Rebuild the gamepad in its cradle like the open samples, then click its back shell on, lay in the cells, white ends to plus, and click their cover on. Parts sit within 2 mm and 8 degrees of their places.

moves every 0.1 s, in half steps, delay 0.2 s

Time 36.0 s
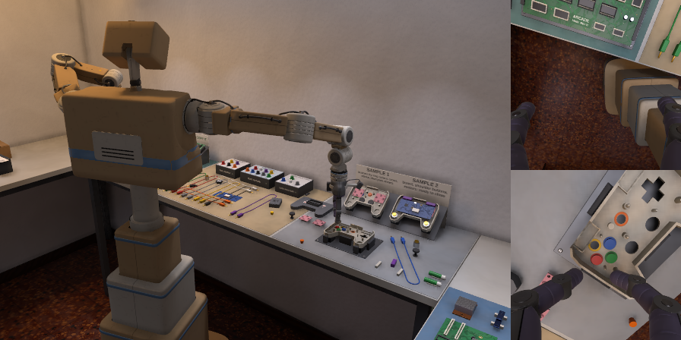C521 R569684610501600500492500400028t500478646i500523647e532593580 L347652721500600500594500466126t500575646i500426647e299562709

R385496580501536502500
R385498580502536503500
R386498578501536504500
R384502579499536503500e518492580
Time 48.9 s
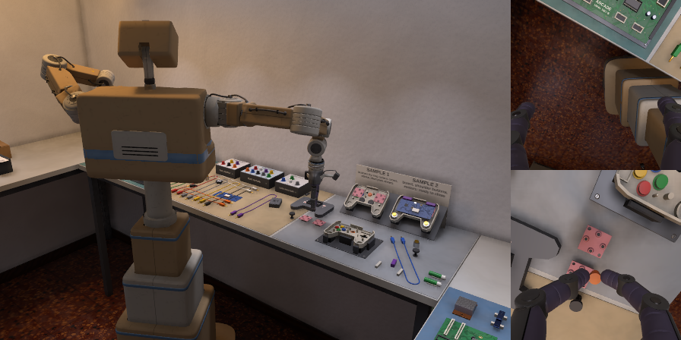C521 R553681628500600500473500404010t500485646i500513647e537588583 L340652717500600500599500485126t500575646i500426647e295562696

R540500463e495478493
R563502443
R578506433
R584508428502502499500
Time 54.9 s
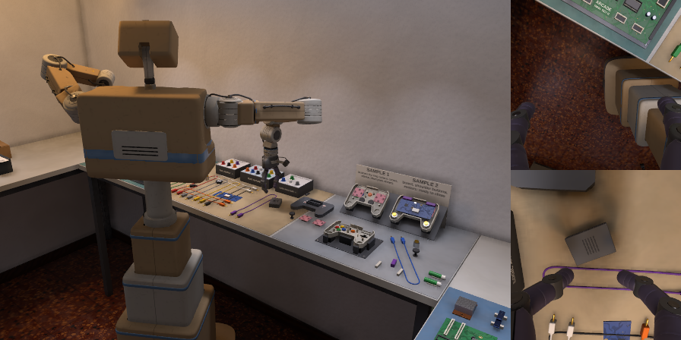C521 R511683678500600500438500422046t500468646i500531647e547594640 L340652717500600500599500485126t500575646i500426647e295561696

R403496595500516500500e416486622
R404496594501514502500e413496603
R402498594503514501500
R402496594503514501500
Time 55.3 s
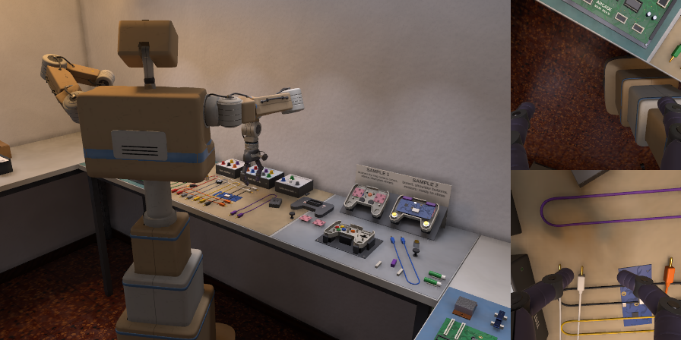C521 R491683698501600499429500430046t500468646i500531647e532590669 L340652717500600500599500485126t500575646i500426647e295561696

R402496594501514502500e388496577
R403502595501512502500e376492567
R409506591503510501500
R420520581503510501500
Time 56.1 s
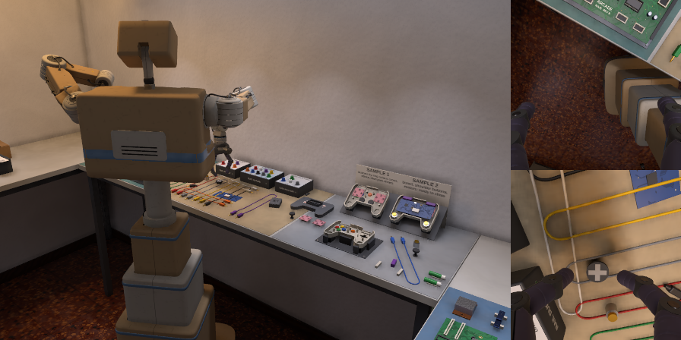C521 R456688734500600499418500443046t500468646i500531647e487593695 L339652717500600500599500485126t500575646i500426647e295561696

hold
R502498496502500499500
hold
R502498496
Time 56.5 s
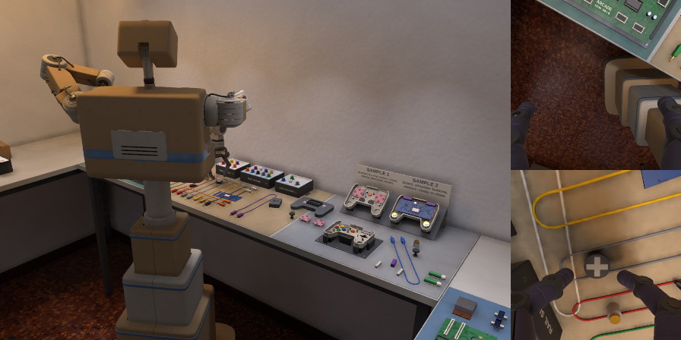C521 R454693736500600500418500443046t500468646i500531647e480598695 L339652717500600500599500485126t500575646i500426647e295561696

hold
R504500495t500505500i500494500
R503510493
R503520491t500505500i500494500
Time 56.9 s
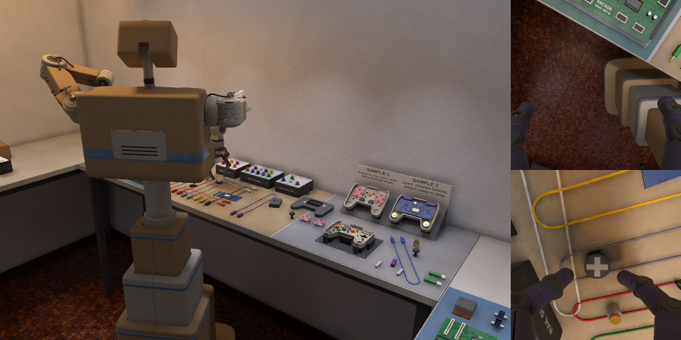C521 R454693736500600500418500443045t500468646i500531647e480598695 L339652717500600500599500485126t500575646i500426647e295561696

R503522493t500505500i500494500
R502518496t500505500i500494500
Rt500505500i500494500
R502502496t500501500i500497499
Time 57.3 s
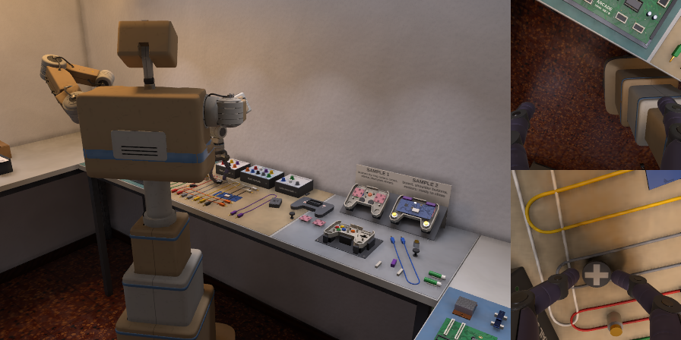C521 R454697735500600500418500443031t500475646i500523647e480600695 L339652717500600500599500485126t500575646i500426647e295561696

Rt500501499
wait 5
R504498495
R505498494
R505498494
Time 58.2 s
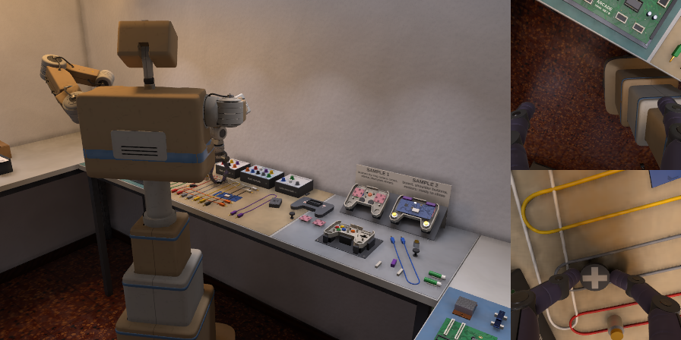C521 R454698735500600500418500443030t500476646i500522647e479601695 L339652717500600500599500485126t500575646i500426647e295561696

hold
hold
R502490496
R505482494
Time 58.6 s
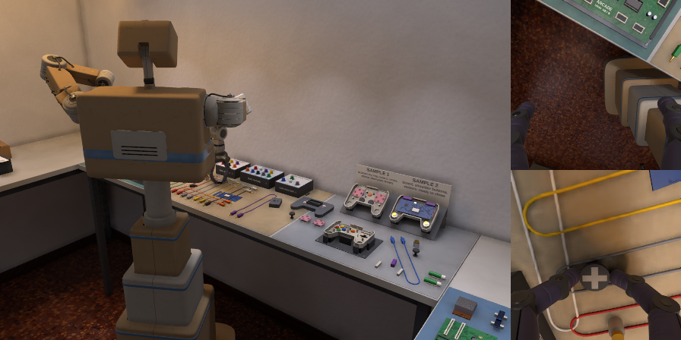C521 R455698735500600500418500443030t500475646i500522647e480601695 L339652717500600500599500485126t500575646i500426647e295561696

R525470483500494500500
R546464468500488500500
R578464452500478500500
R598472438498468501500
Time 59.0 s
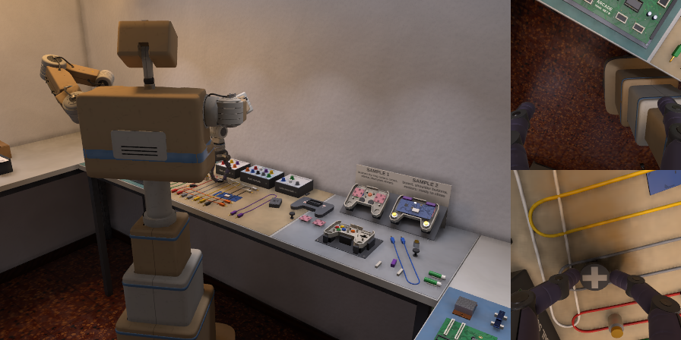C521 R456695734501600500419501442030t500475646i500522647e483599695 L339652717500600500599500485126t500575646i500426647e295561696

R611472432498460501500
R608470434498458501500e604458453
R606460435500454500500
R601454436497454499500
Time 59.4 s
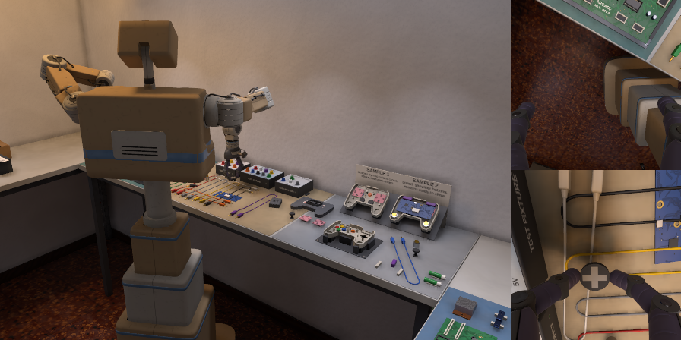C521 R474689723500600501432501427030t500475646i500522647e506592689 L339652717500600500599500485126t500575646i500426647e295561696

R601454436497456499500
R601456436497460499500
R595464440499466498500
R583472448500474500500
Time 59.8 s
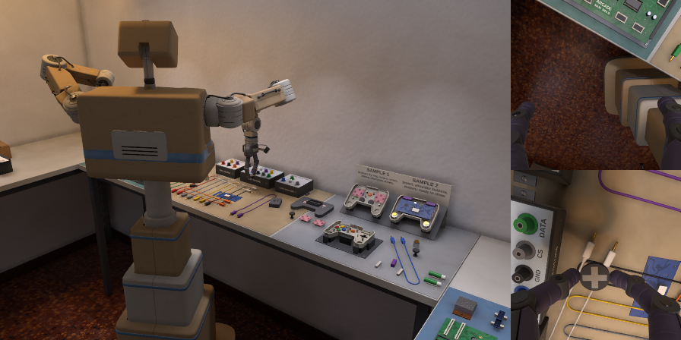C521 R496681710500600501459501409030t500475646i500522647e526583675 L339652717500600500599500485126t500575646i500426647e295562695

R562484460499482498500
R547490470499488498500
R525496483
hold
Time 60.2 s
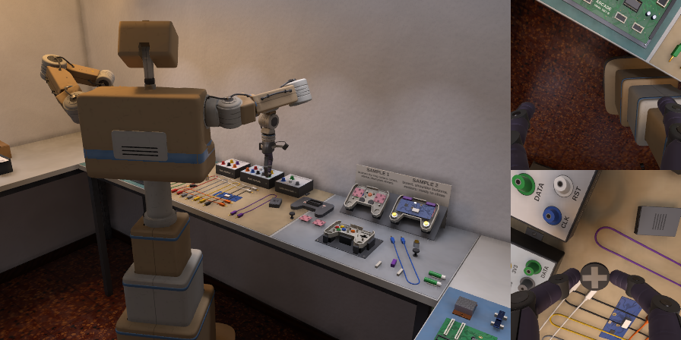C521 R513676700500600501477501403030t500475646i500522647e538580659 L340652717500600500599500485126t500575646i500426647e295562696

hold
hold
R499496498
hold
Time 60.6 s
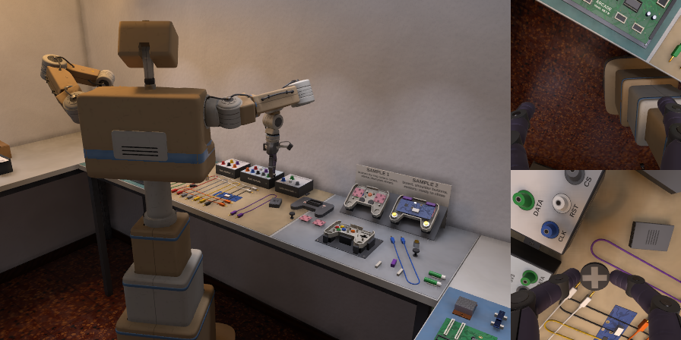C521 R516675698500600500480500402030t500475646i500522647e540580656 L340652717500600500599500485126t500575646i500426647e295562696

R497496499
hold
R497496499
hold
hold
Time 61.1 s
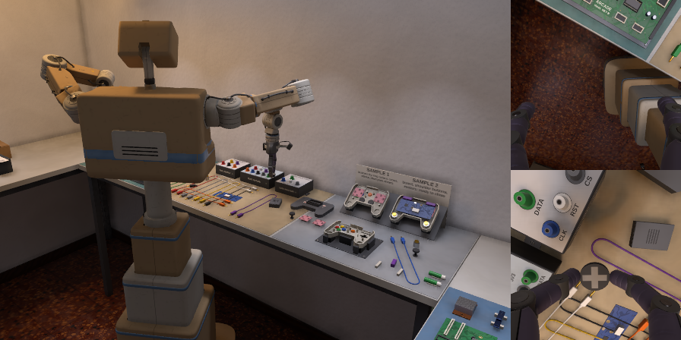C521 R516675698500600500479500402030t500475646i500522647e539580657 L340652717500600500599500485126t500575646i500426647e295561696

B500498498
B498491491
B495481480
B492471470
B490461459
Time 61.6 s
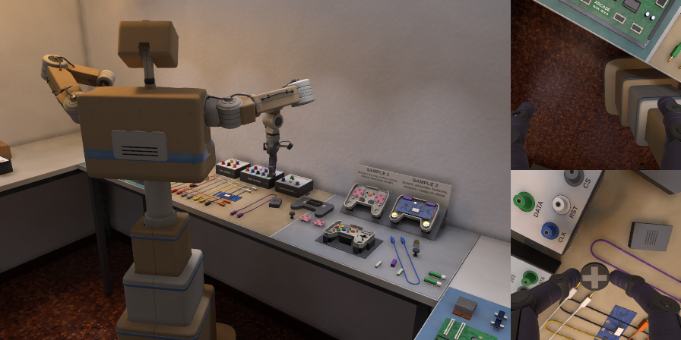C521 R517675697501600500479500402030t500475646i500522647e541580655 L341652718500600500599500484126t500575646i500426647e297562696

B487453451
B485447445
B484443441
B483441438
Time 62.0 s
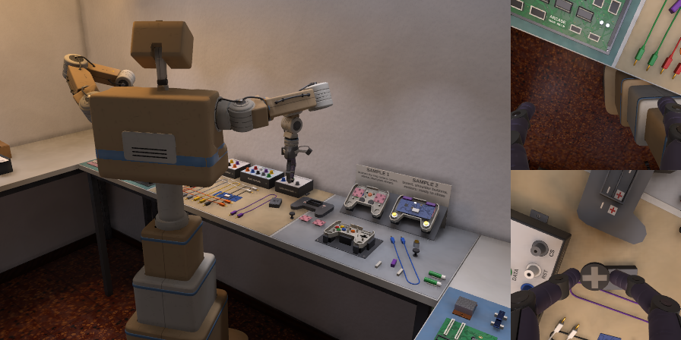C521 R539675677501600500468500405030t500475646i500522647e557580633 L366652718500600500596500473126t500575646i500426647e319561701

B483440437
B483441438
B484443441
B485448445
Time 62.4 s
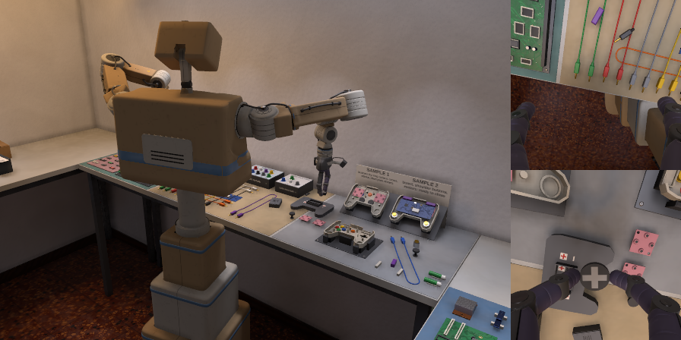C521 R568675642500600500452500412030t500475646i500522647e578580596 L405652712500600500590500457126t500575646i500426647e355561704

B487453451
B489462460
B492471470
B495481481
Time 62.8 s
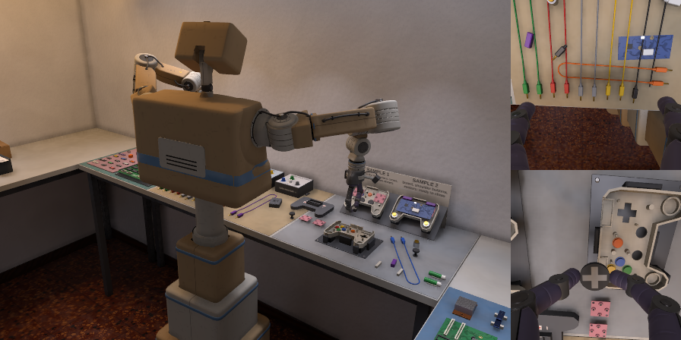C521 R588675607500600500439500421030t500475646i500522647e591580559 L438652701499600500582500443126t500575646i500426647e388562701

B498492492
hold
hold
hold
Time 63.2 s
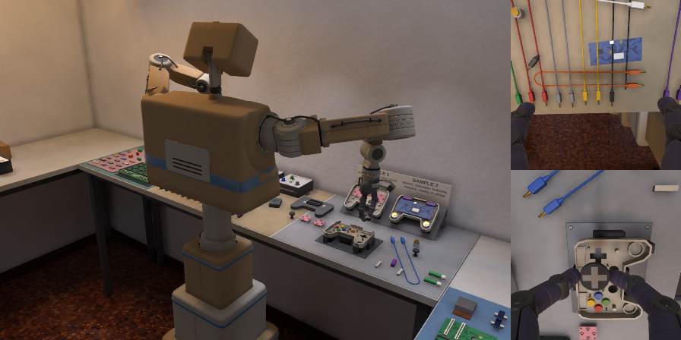C521 R595675592500600500434500425030t500475646i500522647e595580545 L451652695500600500579500439126t500575646i500426647e400562698

hold
R498524494 L499496496
R497546495
R497552492e505538504
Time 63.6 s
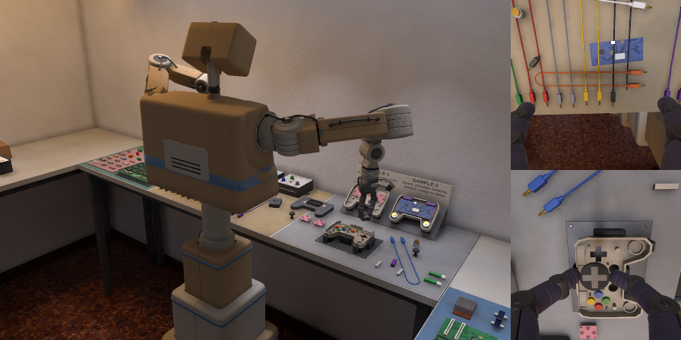C521 R594675592500600500434500425030t500475646i500522647e595580545 L450652696500600500579500439126t500575646i500426647e400561699

R497542492e502536503
R497526492
hold
hold
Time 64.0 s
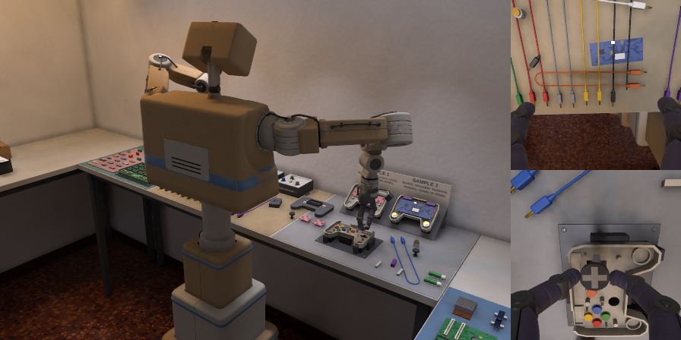C521 R594685592500600500434500425030t500475646i500522647e595586546 L450652696500600500579500439126t500575646i500426647e400561699

R497498499
hold
R496506501501502502500
R494514499 L499498498
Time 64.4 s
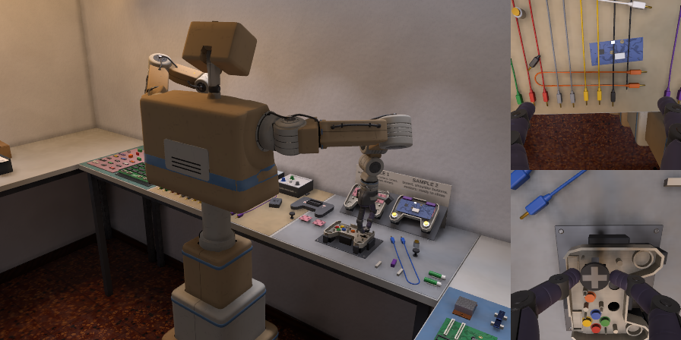C521 R594686591500600500434500425030t500475646i500522647e595587546 L450652696500600500579500439126t500575646i500426647e400561699

R494516499
R497514499
R497510499
R499508498
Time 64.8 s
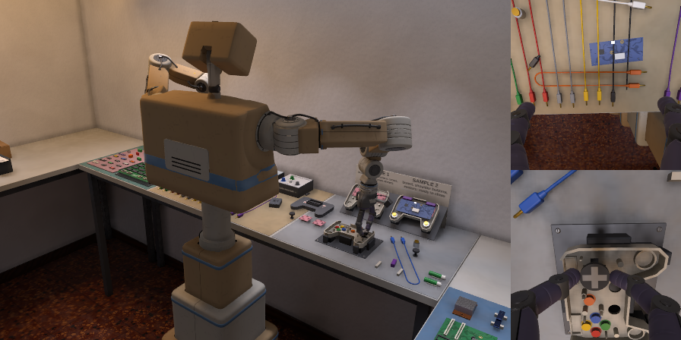C521 R593689591500600500434500425030t500475646i500522647e595589546 L450652696500600500579500439126t500575646i500426647e400561699

R499504498
hold
hold
Ri500498500
